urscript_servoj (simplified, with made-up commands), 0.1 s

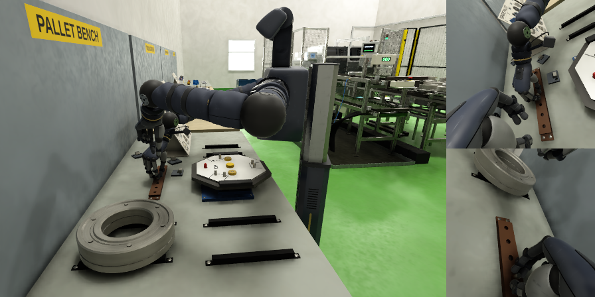R joints 73 -7 -89 68 72 -50 2, 487 238 29, 0 0 -100, 26 96 0, 9, tips 15 34 124, 24 57 126, 6 58 126, -10 40 66, -21 39 59. L joints 70 95 -65 116 113 -62 -33, 411 370 182, 0 0 -100, -64 77 0, 23, tips 15 -28 124, 24 -66 125, 7 -66 125, -10 -40 66, -21 -39 60. Torso joints 690. Base. Camera 12 1100 463, 23 -92 -32, -97 -24 0
right: servoj([1.2800, -0.1286, -1.5563, 1.1952, 1.2622, -0.8652, 0.0352])
right: rq_move(232)
right: set_thumb([0.015, 0.034, 0.124])
right: set_index([0.024, 0.057, 0.126])
right: set_middle([0.006, 0.058, 0.126])
right: set_ring([-0.010, 0.040, 0.066])
right: set_little([-0.021, 0.039, 0.059])
left: servoj([1.2278, 1.6643, -1.1315, 2.0308, 1.9782, -1.0826, -0.5724])
left: rq_move(195)
left: set_thumb([0.015, -0.028, 0.124])
left: set_index([0.024, -0.066, 0.125])
left: set_middle([0.007, -0.066, 0.125])
left: set_ring([-0.010, -0.040, 0.066])
left: set_little([-0.021, -0.039, 0.060])
set_torso([0.690])
set_base([0.000, 0.000, 0.0000])

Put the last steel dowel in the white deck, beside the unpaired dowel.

right: rq_move(255)
right: set_thumb([0.015, 0.038, 0.124])
right: set_index([0.024, 0.051, 0.126])
right: set_middle([0.006, 0.052, 0.126])
left: rq_move(194)
left: set_ring([-0.010, -0.040, 0.065])
left: set_little([-0.021, -0.040, 0.060])
